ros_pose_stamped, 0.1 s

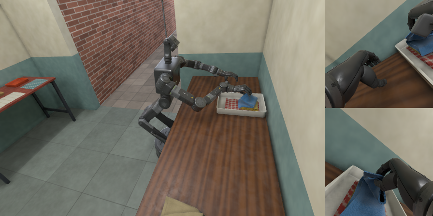R 696 22 115, 69 3 -72, 72 0 69, 6, tips 15 36 124, 21 57 125, 4 57 126, -13 52 122, -28 54 109. L 572 230 113, 50 -5 -87, -87 0 -50, 59, tips 15 -10 125, 21 -84 126, 4 -84 126, -13 -84 122, -27 -86 109. Base. Camera 499 -1392 986, -32 75 -58, 94 30 -13
right_pose: {position: {x: 0.6965, y: 0.0224, z: 0.1153}, orientation: {x: 0.650, y: 0.661, z: 0.275, w: 0.254}}
right_gripper: {position: 0.0061}
right_thumb: {thumb_x: 0.0152, thumb_y: 0.0359, thumb_z: 0.1239}
right_index: {index_x: 0.0213, index_y: 0.0568, index_z: 0.1253}
right_middle: {middle_x: 0.0037, middle_y: 0.0573, middle_z: 0.1256}
right_ring: {ring_x: -0.0129, ring_y: 0.0519, ring_z: 0.1219}
right_little: {little_x: -0.0279, little_y: 0.0544, little_z: 0.1095}
left_pose: {position: {x: 0.5721, y: 0.2302, z: 0.1127}, orientation: {x: -0.677, y: 0.689, z: -0.200, w: 0.165}}
left_gripper: {position: 0.0587}
left_thumb: {thumb_x: 0.0148, thumb_y: -0.0102, thumb_z: 0.1246}
left_index: {index_x: 0.0210, index_y: -0.0838, index_z: 0.1258}
left_middle: {middle_x: 0.0041, middle_y: -0.0841, middle_z: 0.1256}
left_ring: {ring_x: -0.0126, ring_y: -0.0842, ring_z: 0.1217}
left_little: {little_x: -0.0274, little_y: -0.0863, little_z: 0.1095}
base: {forward: 0.0000, left: 0.0000, turn_left: 0.000}

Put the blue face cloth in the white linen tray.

right_pose: {position: {x: 0.6985, y: 0.0194, z: 0.1270}, orientation: {x: 0.651, y: 0.660, z: 0.275, w: 0.255}}
right_gripper: {position: 0.0050}
right_thumb: {thumb_x: 0.0153, thumb_y: 0.0365, thumb_z: 0.1237}
right_index: {index_x: 0.0209, index_y: 0.0553, index_z: 0.1243}
right_middle: {middle_x: 0.0037, middle_y: 0.0572, middle_z: 0.1256}
right_ring: {ring_x: -0.0129, ring_y: 0.0516, ring_z: 0.1219}
right_little: {little_x: -0.0278, little_y: 0.0551, little_z: 0.1095}
left_pose: {position: {x: 0.5721, y: 0.2303, z: 0.1126}, orientation: {x: -0.677, y: 0.689, z: -0.200, w: 0.165}}
left_gripper: {position: 0.0589}
left_thumb: {thumb_x: 0.0149, thumb_y: -0.0100, thumb_z: 0.1246}
left_index: {index_x: 0.0210, index_y: -0.0839, index_z: 0.1258}
left_middle: {middle_x: 0.0041, middle_y: -0.0843, middle_z: 0.1257}
left_ring: {ring_x: -0.0126, ring_y: -0.0844, ring_z: 0.1218}
